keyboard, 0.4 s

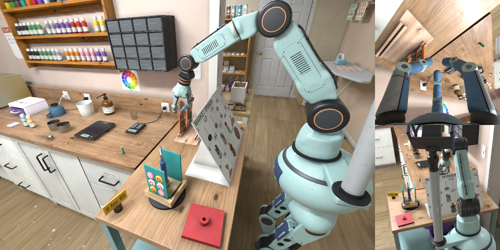R -69 380 846, -28 95 12, -96 -28 0, 23, tips 0 -20 146, 17 10 146, -17 10 147. Base. Camera 603, -2 49 87, 100 5 0

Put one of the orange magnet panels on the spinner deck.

> d7 f17 w59 k6 e11 l8
